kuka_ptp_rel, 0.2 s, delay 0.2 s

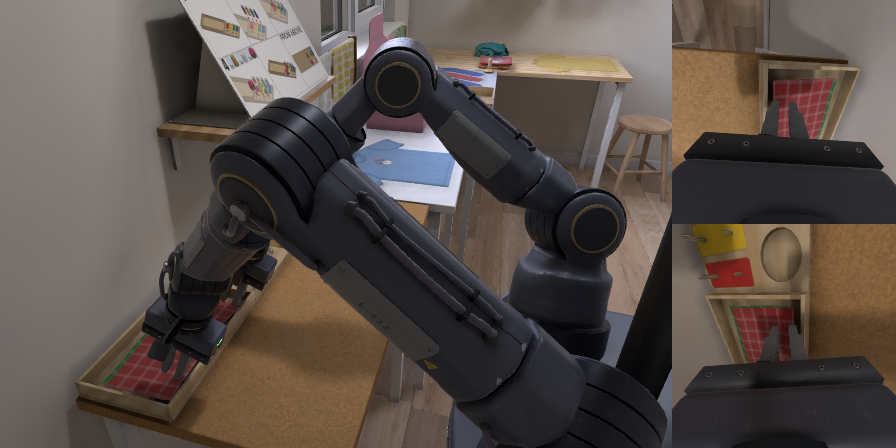R joints -25 59 -23 83 -7 23 103, 625 -94 811, 37 3 -93, -92 -8 -38, 13. L joints -15 54 -4 87 -48 30 -36, 607 99 819, 37 3 -93, 92 8 37, 13. Torso joints 483. Base. Camera 147 531 1405, 33 -80 -50, -93 -37 -1

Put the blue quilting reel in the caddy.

R: PTP_REL {A1 -1.84, A2 -3.65, A3 -0.84, A4 3.00, A5 -0.15, A6 1.17, A7 0.08}
R: GRIP(20.0)
L: PTP_REL {A1 -1.42, A2 -3.24, A3 0.24, A4 2.62, A5 -1.07, A6 0.73, A7 -1.30}
L: GRIP(22.9)
